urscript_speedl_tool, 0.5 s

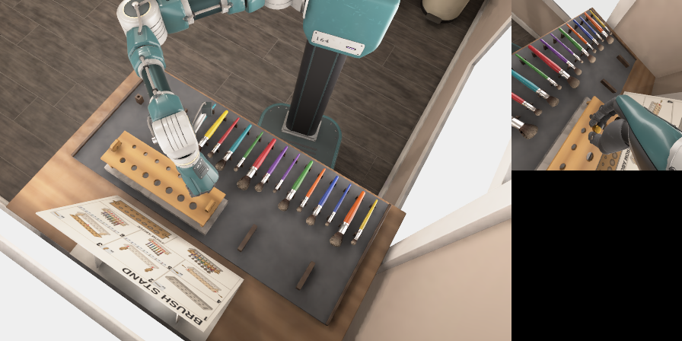R -101 940 359, -35 93 14, 78 37 -51, 7, tips 15 36 124, 23 58 126, 6 58 125, -10 40 66, -21 39 60. Base. Camera 1083, 5 92 38, 100 -6 0

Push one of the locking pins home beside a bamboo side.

speedl(in_tool([0.001, -0.016, 0.029, 0.00, 0.00, 0.00]), a=5)
rq_move(236)
set_thumb([0.000, 0.000, 0.000])
set_index([0.000, 0.000, 0.000])
set_middle([0.000, 0.000, 0.000])
set_ring([0.000, 0.000, 0.000])
set_little([0.000, 0.000, 0.000])
set_base([0.000, 0.000, 0.000])
